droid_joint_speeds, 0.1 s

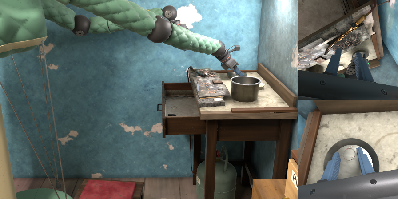R joints 59 22 -64 33 26 -43 -121, 1127 -461 23, 59 -34 -74, -50 -87 0, 36. L joints 56 0 -56 65 47 -71 -36, 937 -237 172, 27 -40 -88, 96 12 24, 30. Torso joints 825. Camera -528 -1504 575, 64 69 -34, 73 -68 -3

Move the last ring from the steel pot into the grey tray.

[0.02, 0.23, 0.06, 0.50, 0.07, -0.42, 0.03, 0.67, 0.00, 0.00, 0.00, 0.00, 0.00, 0.00, 0.00, 0.73, 0.002]
